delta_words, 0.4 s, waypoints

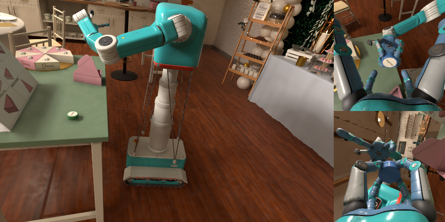R -384 351 1266, -1 -43 -90, 71 64 -31, 38, tips 0 -26 122, 26 0 122, 0 26 122, -26 0 122. L -384 307 1241, 0 54 84, 70 -60 38, 126, tips 0 98 106, 99 0 106, 0 -51 123, -51 0 123. Base. Camera 1346, 8 52 85, 99 -15 0

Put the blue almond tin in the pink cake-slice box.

R right 0 close 15t500520491i468499481m501468480r531499482 L right 2 down 15 away 29 tipaway 0t500501500i500500500m500500500r500500500 B500500500
